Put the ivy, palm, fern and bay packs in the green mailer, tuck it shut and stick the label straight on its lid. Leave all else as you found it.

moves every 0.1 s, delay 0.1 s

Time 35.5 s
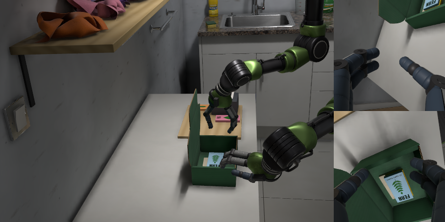C524 R539676606500600499585500448065t500458646i512540647m488540647e630613634 L533656497436539566559580510031t500525645i512476647m488476647e625611513

R514498564501522500500
R511499565501522500500i500501500m500501500
R506499565501522500500
R502499566501521500500
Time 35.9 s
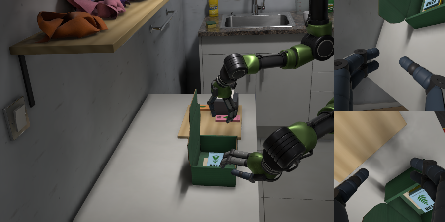C524 R542676629500600499568500427065t500458646i512540647m488540647e638612636 L533656497436539566559580510031t500525645i512476647m488476647e625611513

R497499566501521500500
R494499566501520500500
R491499565501520500500
R489499565501520500500
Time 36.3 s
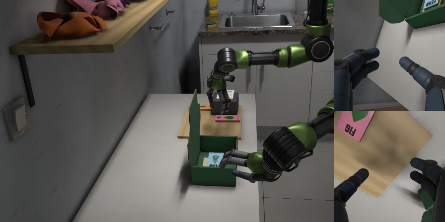C524 R540676652500600499547499412066t500458646i512541647m488541647e635612633 L533656497436539566559580510031t500525645i512476647m488476647e625611513

R488499565501520500500
R488499565501519500500
R487499565501519500500
R488499565501519500500
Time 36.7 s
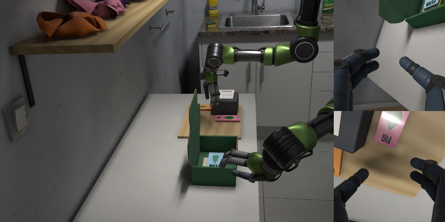C524 R535676675500600499524499403066t500458646i512541647m488541647e624612635 L533656497436539566559580510031t500525645i512476647m488476647e625611513

R488498565501520500500
R489499564501520500500
R488505562501520500500
R490513557501519500500
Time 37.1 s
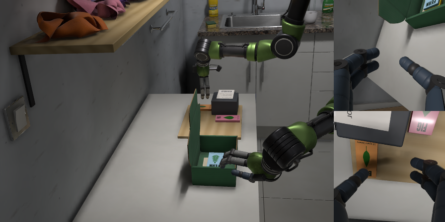C524 R529676698500600500500500400066t500458646i512541647m488541647e609610643 L533656497436539566559580510031t500525645i512476647m488476647e625611513

R493522541501515500500
R497526523501510500500
R500519508
R501509502500502500500
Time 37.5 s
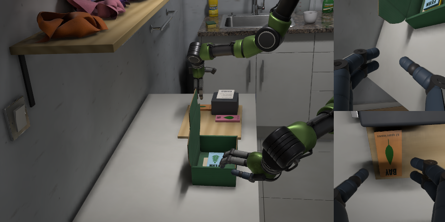C524 R526684711500600500482500402066t500458646i512541647m488541647e596604652 L533656497436539566559580510031t500525645i512476647m488476647e625611513

hold
hold
hold
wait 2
R501499499
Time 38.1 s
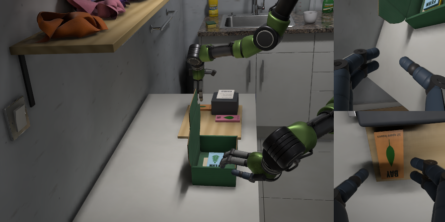C524 R526685712500600500481500402066t500458646i512541647m488541647e594604653 L533656497436539566559580510031t500525645i512476647m488476647e625611513

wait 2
R500510499
R500521498
R500529498
R500530499
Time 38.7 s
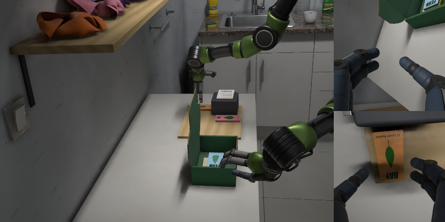C524 R526688711500600500481500402066t500458646i512541647m488541647e593603654 L533656497436539566559580510031t500525645i512476647m488476647e625611513

R501526500
R501520499t500504500i500496500m500496500
R502511499t500505500i500495500m500495500
R501504499t500505500m500495500
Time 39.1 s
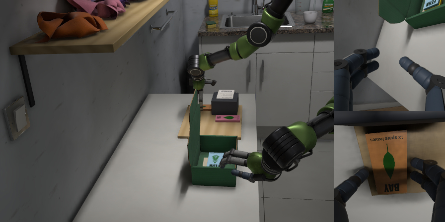C524 R526698711501600500481500402064t500459646i512540647m488540647e588600657 L533656497436539566559580510031t500525645i512476647m488476647e625611513

Rt500505500i500495500m500495500
Rt500505500i500495500m500495500
Rt500505500i500495500m500495500
R502499501t500501500i500495500m500499500
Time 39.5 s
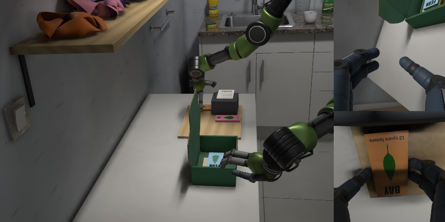C524 R525699710500600500482500402055t500465646i512538647m488536647e587599657 L533656497436539566559580510031t500525645i512476647m488476647e625611513

R502488501i500495500
R502473500t500502500i500499500
R501454499501498500500t500507498i500498499m500496499
R502443493500496500500t500510498i500495499m500493499
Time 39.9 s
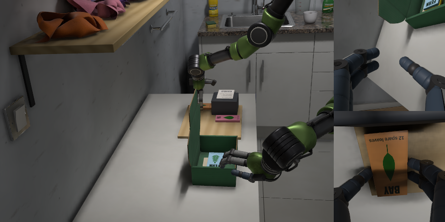C524 R525695711500600500481500402054t500465646i512535647m488536647e590601656 L533656497436539566559580510031t500525645i512476647m488476647e625611513

R505447478500490500500t500511498i500492499m500492499
R509459460500486500500i500492499
R512478445500482500500i500491499m500491499
R515491436500480500500
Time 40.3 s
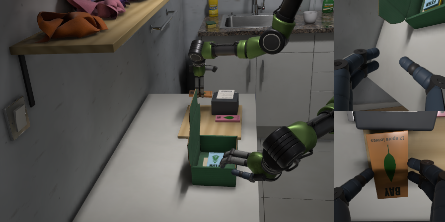C524 R527677705500600501491501400051t500467645i512535647m488535647e601607648 L533656497436539566559580510031t500525645i512476647m488476647e625611513

R515499433499479500500t500510498i500494499m500491499
R514500433499479500500t500508499i500494499m500493499
R513500436499480500500t500499502i500499501m500499501
R509500455499486500500t500500502i500498501m500497501
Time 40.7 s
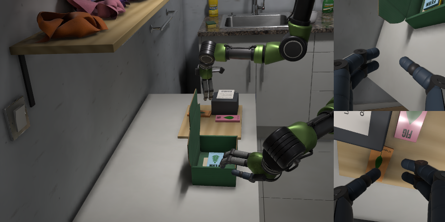C524 R533675682500600501516501401029t500479643i512525645m488525645e617612637 L533656497436539566559580510031t500525645i512476647m488476647e625611513

Rt500501502i500497501m500497501
Rt500504500i500496500m500496500
Rt500504500i500496500m500495500
R501500501500500500500t500505500i500496500m500495500
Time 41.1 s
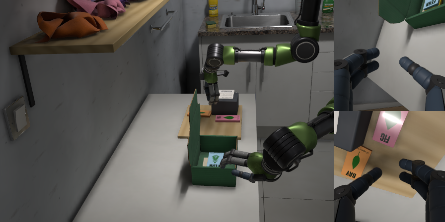C524 R535675671500600500528500404025t500480645i512523646m488522646e624613635 L533656497436539566559580510031t500525645i512476647m488476647e625611513

Rt500504500i500496500m500496500
Rt500504500i500496500m500495500
Rt500505500i500496500m500495500
Ri500496500m500495500
